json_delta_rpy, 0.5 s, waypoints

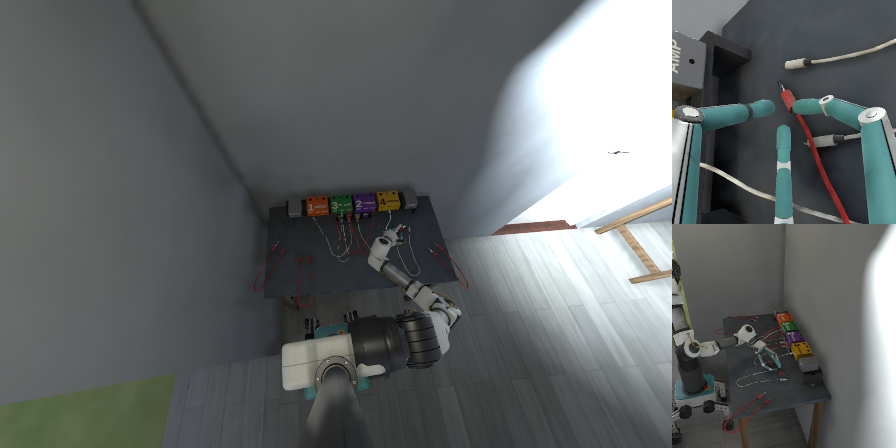R 554 -453 40, 53 -60 -60, -40 45 -80, 23, tips 0 -18 199, 15 9 199, -15 9 199. Base. Camera 39 -18 1187, 47 -7 -88, -15 -99 0

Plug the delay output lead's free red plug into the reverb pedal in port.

{"arm": {"position": {"x": 5.9, "y": -10.2, "z": -26.0}, "rotation": {"roll": 0.2, "pitch": 0.0, "yaw": 3.7}, "thumb": {"thumb_x": 0.0, "thumb_y": 0.1, "thumb_z": 0.0}, "index": {"index_x": -0.5, "index_y": 0.0, "index_z": -0.1}, "middle": {"middle_x": 0.2, "middle_y": 0.1, "middle_z": -0.1}}, "base": {"forward": 0.2, "left": -0.2, "turn_left": 0.0}}
